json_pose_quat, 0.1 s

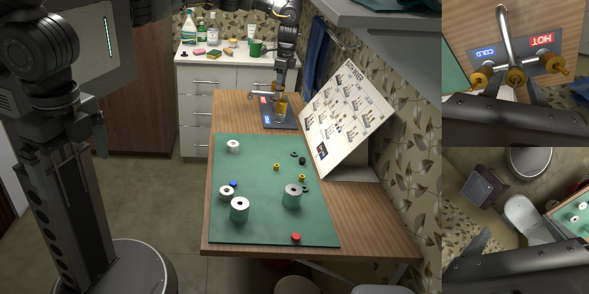R 350 -260 1210, 0 0 -100, 0 100 0, 110. L 429 700 1011, 0 0 -100, 0 100 0, 51. Base. Camera 740 -531 1561, -34 74 -58, 90 44 4
{"right": {"position": [0.350, -0.260, 1.210], "rotation": [0.000, 0.000, -1.000, 0.000], "gripper": 0.110}, "left": {"position": [0.429, 0.700, 1.011], "rotation": [0.001, -0.001, 1.000, 0.001], "gripper": 0.051}, "base": [0.000, 0.000, 0.000]}

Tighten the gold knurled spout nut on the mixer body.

{"left": {"position": [0.428, 0.701, 1.012], "rotation": [-0.002, -0.251, 0.968, -0.002]}}
